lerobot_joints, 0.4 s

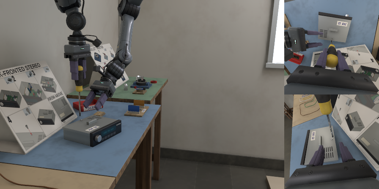R joints 36 35 -116 81 24 -2 -132, 328 -52 920, 38 71 -59, 88 -47 0, 50. L joints 69 10 -107 90 -69 -21 139, 366 4 1053, 0 -1 -100, 52 86 -1, 30. Torso joints 726. Base. Camera 88 1158 1262, 2 -97 -23, -100 -3 1
{"right_j1.pos": 35.8, "right_j2.pos": 35.0, "right_j3.pos": -116.1, "right_j4.pos": 81.4, "right_j5.pos": 23.8, "right_j6.pos": -1.7, "right_j7.pos": -131.9, "right_grip.pos": 53, "left_j1.pos": 68.9, "left_j2.pos": 9.6, "left_j3.pos": -106.8, "left_j4.pos": 90.1, "left_j5.pos": -69.0, "left_j6.pos": -20.5, "left_j7.pos": 138.6, "left_grip.pos": 32, "t1.pos": 726.1, "forward.pos": 0.0, "left.pos": 0.0, "turn_left.pos": 0.0}

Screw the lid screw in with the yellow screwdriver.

{"right_j1.pos": 35.8, "right_j2.pos": 35.0, "right_j3.pos": -116.1, "right_j4.pos": 81.4, "right_j5.pos": 23.7, "right_j6.pos": -1.7, "right_j7.pos": -131.8, "right_grip.pos": 53, "left_j1.pos": 68.1, "left_j2.pos": 9.2, "left_j3.pos": -107.3, "left_j4.pos": 89.2, "left_j5.pos": -69.1, "left_j6.pos": -20.6, "left_j7.pos": 138.4, "left_grip.pos": 0, "t1.pos": 726.1, "forward.pos": 0.1, "left.pos": 0.0, "turn_left.pos": 0.0}
